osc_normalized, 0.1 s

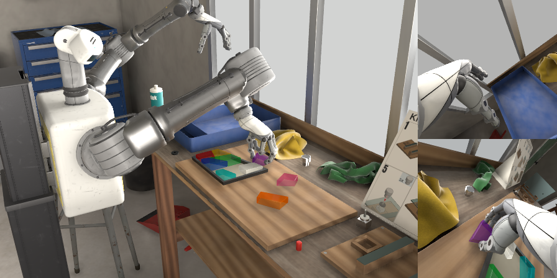R 615 -41 41, -1 2 -100, 40 -91 -2, 44, tips 13 19 134, 25 81 135, 7 77 135, -11 43 66. L 663 381 332, 0 0 -100, -100 0 0, 104, tips 9 10 133, 25 -112 135, 6 -113 135, -11 -113 131. Camera -117 -1180 688, 39 83 -39, 90 -44 -4

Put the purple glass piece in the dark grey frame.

[0.000, 0.000, 0.000, 0.000, 0.000, 0.000, 0.44, 0.000, 0.000, 0.000, 0.000, 0.000, 0.000, 0.000, 0.000, 0.000, 0.000, 0.006, -0.007, 0.000, 0.000, 0.000, 0.000, 0.000, 0.000, -1.00, 0.000, 0.000, 0.000, 0.000, 0.000, 0.000, 0.000, 0.000, 0.000, 0.000, 0.000, 0.000]
